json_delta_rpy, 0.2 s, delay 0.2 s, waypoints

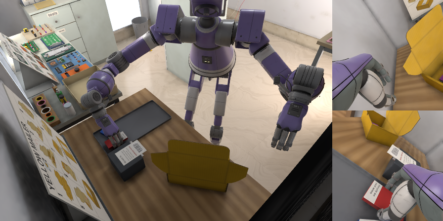R 570 -318 33, 1 1 -100, 55 83 1, 45, tips 15 16 124, 21 76 125, 4 76 125, -12 75 122. L 570 334 247, 20 -5 -98, -96 21 -20, 30, tips 15 -24 124, 21 -70 125, 4 -69 125, -13 -70 121. Base. Camera 1105 178 883, -65 -27 -71, -31 95 -8

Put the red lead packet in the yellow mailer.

{"right": {"position": {"x": 0.8, "y": 8.9, "z": 68.6}, "rotation": {"roll": 0.0, "pitch": 0.0, "yaw": -0.5}, "grip": 0.32, "thumb": {"thumb_x": -0.4, "thumb_y": 11.6, "thumb_z": -1.3}, "index": {"index_x": -0.3, "index_y": -6.4, "index_z": -0.9}, "middle": {"middle_x": -0.7, "middle_y": -2.4, "middle_z": 0.4}, "ring": {"ring_x": -0.4, "ring_y": -2.3, "ring_z": 0.1}}, "left": {"position": {"x": 0.0, "y": 0.0, "z": 0.2}, "grip": 0.32, "thumb": {"thumb_x": 0.1, "thumb_y": -0.4, "thumb_z": -0.7}}, "base": {"forward": 0.0, "left": 0.1, "turn_left": 0.0}}
